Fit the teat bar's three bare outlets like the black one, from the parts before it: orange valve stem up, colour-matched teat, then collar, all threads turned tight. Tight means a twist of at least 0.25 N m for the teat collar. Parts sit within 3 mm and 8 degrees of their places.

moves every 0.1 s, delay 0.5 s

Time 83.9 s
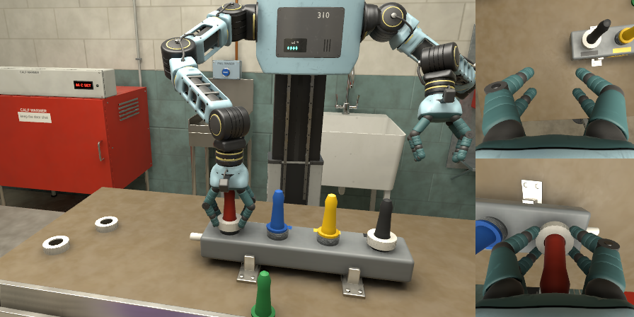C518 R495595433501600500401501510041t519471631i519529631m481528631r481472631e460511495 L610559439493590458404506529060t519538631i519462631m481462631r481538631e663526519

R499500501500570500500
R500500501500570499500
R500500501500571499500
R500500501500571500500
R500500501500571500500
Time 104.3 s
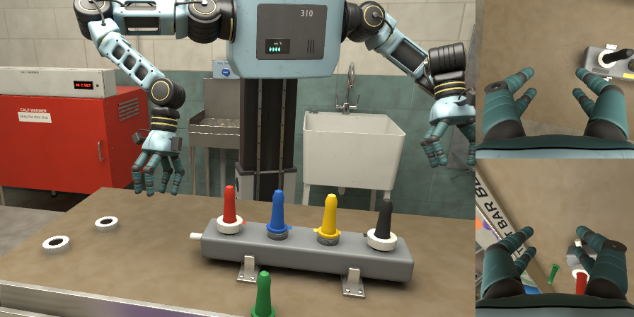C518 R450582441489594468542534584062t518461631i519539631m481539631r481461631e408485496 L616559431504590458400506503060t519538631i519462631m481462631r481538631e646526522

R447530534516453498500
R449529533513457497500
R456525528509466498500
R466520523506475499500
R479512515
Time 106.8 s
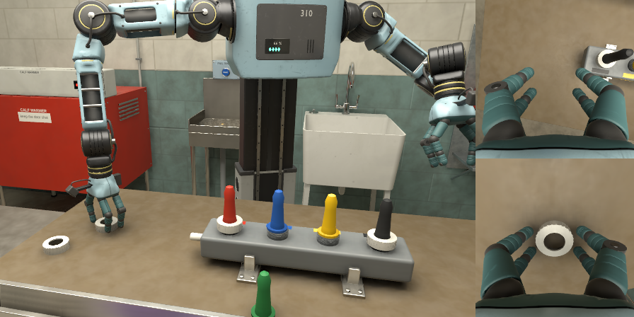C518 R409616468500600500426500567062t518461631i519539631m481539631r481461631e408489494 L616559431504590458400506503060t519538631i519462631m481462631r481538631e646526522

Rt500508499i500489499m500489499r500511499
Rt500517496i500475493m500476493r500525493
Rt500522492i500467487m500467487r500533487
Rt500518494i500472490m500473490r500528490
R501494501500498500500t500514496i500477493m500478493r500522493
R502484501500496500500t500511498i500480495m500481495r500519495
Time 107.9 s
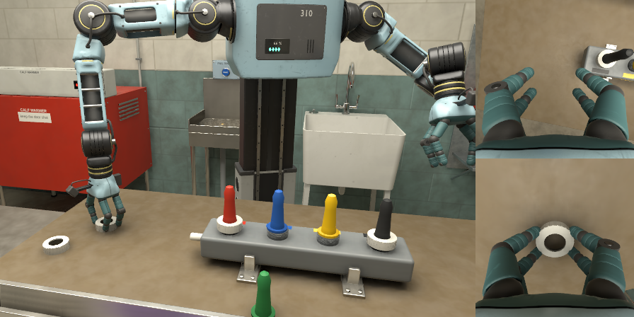C518 R409616468500600500425500567039t519473630i519528631m481528630r481472631e408489494 L616559431504590458400506503060t519538631i519462631m481462631r481538631e646526522

R561454481500458500500t500509498
R564458480501456500500
R566461480501455500500
R566463480501453500500
R566464480500453499500i500486497m500487497
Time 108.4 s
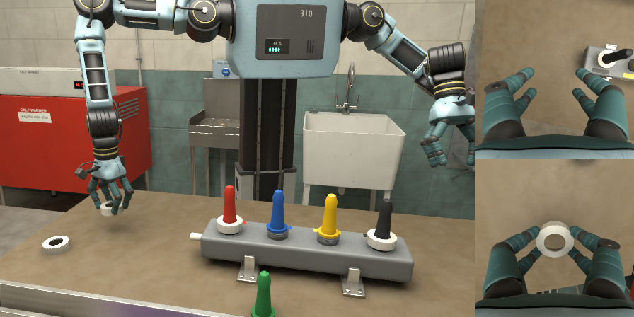C518 R417601465500600500410500544040t519472630i519529631m481528631r481472631e408478499 L616559431504590458400506503060t519538631i519462631m481462631r481538631e646526522

R566466480500452499500
R567467480500452499500
R567468480500451499500
R567469480500451500500
R567472480500451500500
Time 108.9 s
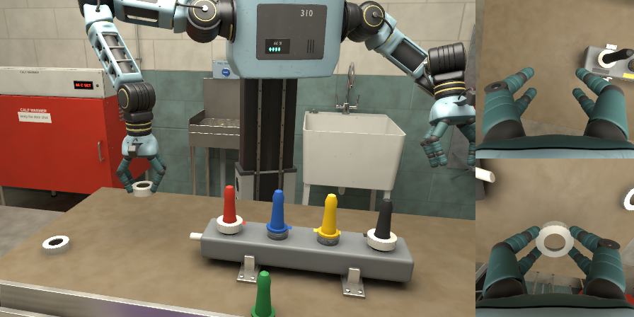C518 R442584457499600500401499486040t519472630i519528631m481528631r481472631e408475499 L616559431504590458400506503060t519538631i519462631m481462631r481538631e646526522

R567474479500451500500t499508499r500513497e529559450
R568477479500451500500
R569480478500450500500
R570484478500451500500
R571488477500451500500t500508498i501487497
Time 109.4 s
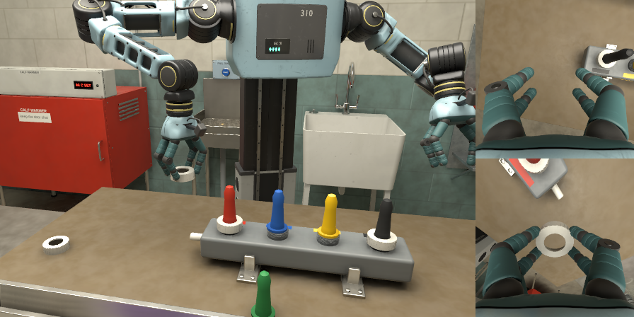C518 R468571449500600500431500427040t519472630i519529631m481528631r481472631e409490489 L616559431504590458400506503060t519538631i519462631m481462631r481538631e646526522

R572492476500452499500m501488497
R573496475500453499500r501512497
R574500475499455499500
R574505474499457499500
R572510475499460499500m501487497r501513497
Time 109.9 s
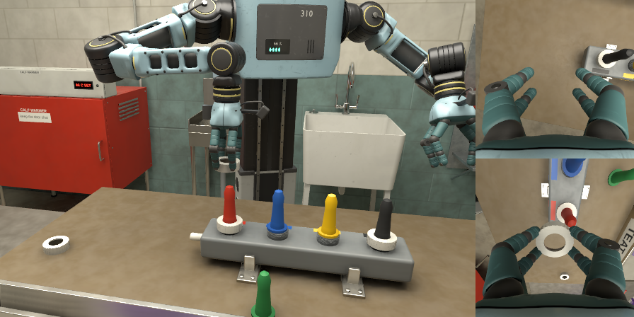C518 R493563442499600500486500401041t518471631i519529631m481528631r481472631e425511469 L616559431504590458400506503060t519538631i519462631m481462631r481538631e646526522

R567514475499464499500
R557515479499471499500
R544515483499478499500
R529512489499486499500
R515508494
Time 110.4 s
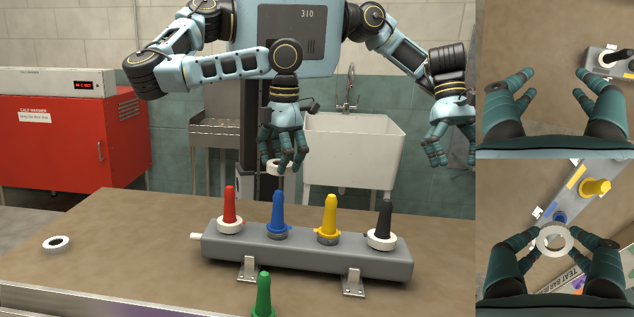C518 R525561431499600501554501416041t519472631i519529631m481528631r481472631e452517451 L616559431504590458400506503060t519538631i519462631m481462631r481538631e647526522

R505504497499497498500 L498499501
hold
hold
R499500501
hold
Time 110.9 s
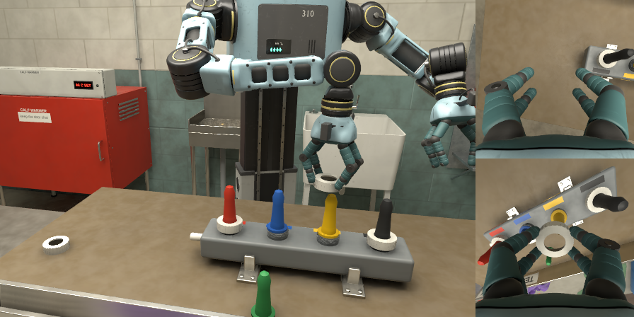C518 R547567423498600501582502443041t519472631i519529631m481528631r481472631e475515446 L617559431504590458400506503060t519538631i519462631m481462631r481538631e647526522

hold
R498512502
R497524502
R497539502
R498546502e505519510
R498551501i501486497m501487497r501514497
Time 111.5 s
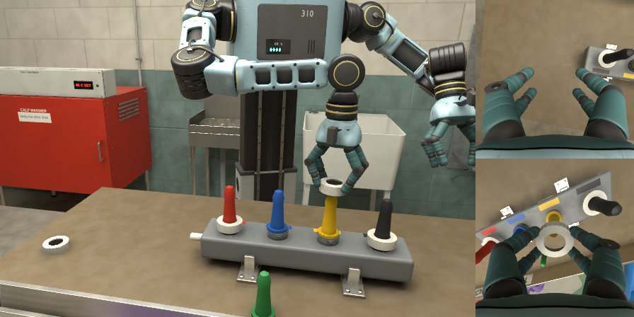C518 R549568422500600500584500446041t519472631i519529631m481528631r481472631e476515446 L616559431504590458400506503060t519538631i519462631m481462631r481538631e647526522

R498550502
R498542501
R498531502500504500500
R499518501499523500500
R499509501499545499500
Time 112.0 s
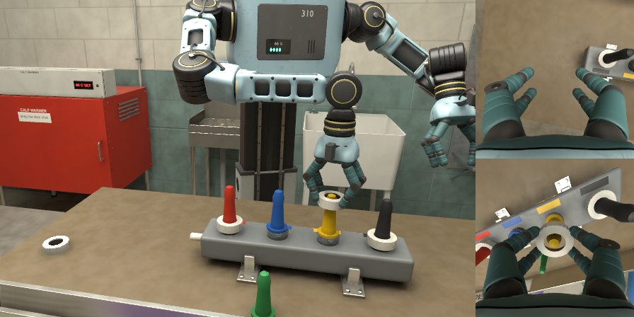C518 R549578422500600500584500446041t519472631i519529631m481528631r481472631e477519448 L616559431504590458400506503060t519538631i519462631m481462631r481538631e647526522

R499503501499562499500
R499500501499570499500e503513510
R499500501500572500500
R499500501500573500500
R499500501500574500500
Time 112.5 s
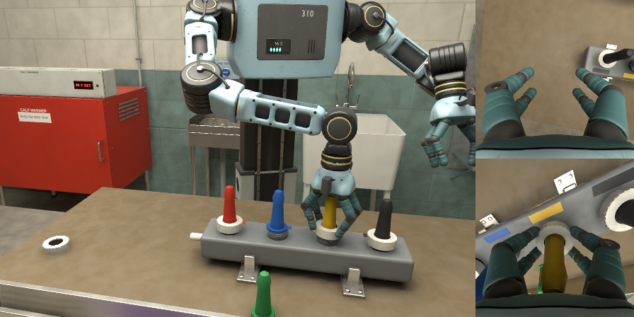C518 R549594422499600500580501441041t519472631i519529631m481528631r481472631e479524451 L616559431504590458400506503060t519538631i519462631m481462631r481538631e647526522

R499500501499574500500e505513511
R499500501499574500500
R499500501499574500500i501487497m501487497r501514497
R499500501500574500500i501487497m501487497r501514497
R499500501500574500500i501487497m501487497r501514497
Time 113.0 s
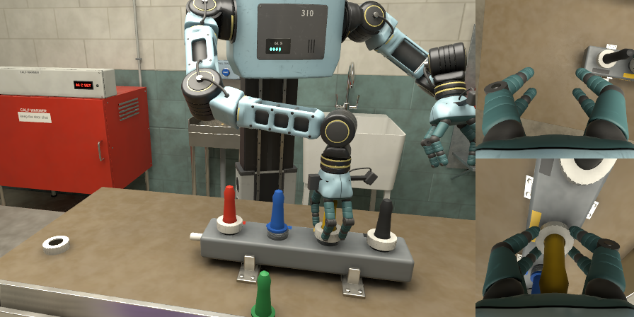C518 R549595422500600500502500400040t519472630i519528631m481528631r481471631e480529455 L616559431504590458400506503060t519538631i519462631m481462631r481538631e647526522

R499500501499574500500i501487497m501487497r501514497
R499500501499573500500i501487497m501487497r501514497e503504505
R499500501499573500500i501487497m501487497r501514497
R499500501500574500500i501487497m501487497r501513497e501499499
R499500501500574500500i501487497m501487497r501513497
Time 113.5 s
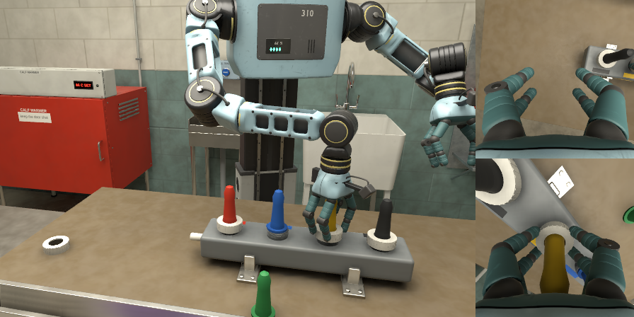C518 R549595422500600500416500446040t519472630i519528631m481528631r481472631e482534459 L616559431504590458400506503060t519538631i519462631m481462631r481538631e647526522

R499500501500574500500i501487497m501487497r501513497e501499498
R499500501499574500500i501487497m501487497r501514497e501498498
R499500501499574500500i501487497m501487497r501514497
R499500501500574500500i501487497m501487497r501514497e501498498
R499500501500574500500i501487497m501487497r501514497
